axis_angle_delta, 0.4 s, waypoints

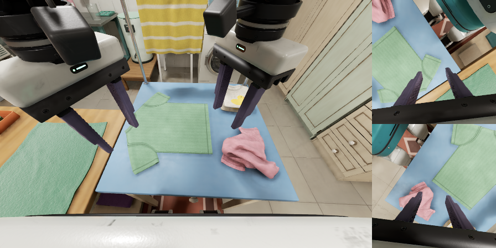R 356 -102 1002, 0 0 -100, 89 46 0, 63. L 294 143 1005, 0 0 -100, -87 50 0, 63. Base. Head 0 52. Camera 145 0 1228, 61 0 -79, 0 -100 0

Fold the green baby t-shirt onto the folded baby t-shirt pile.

right position: 0.3 0.9 -5.5; rotation: 0.02 -0.02 -1.00 13.8; gripper: 5.1
left position: 0.3 0.6 -5.6; rotation: 0.01 -0.02 1.00 12.5; gripper: 5.1
base: 0.0 0.0 0.0
